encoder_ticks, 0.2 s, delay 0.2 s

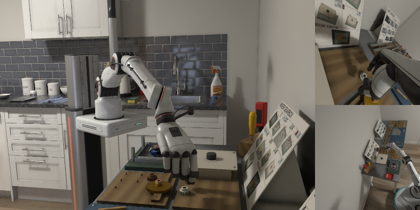R joints 25 62 49 -11 38 -8, 852 -339 48, 0 1 -100, 90 -44 -1, 15, tips 24 41 155, 25 92 156, 9 62 105, -14 57 94, -31 56 85. Torso joints 554. Base. Camera 1460 -1108 471, -67 72 -17, 74 68 -2
2327,2748,2605,1927,2483,1962,15,24,41,155,25,92,156,9,62,105,-14,57,94,-31,56,85,554,0,0,2048

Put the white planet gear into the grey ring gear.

2321,2750,2603,1873,2481,2036,15,24,41,155,25,92,156,9,62,104,-14,57,94,-30,56,85,554,0,0,2048
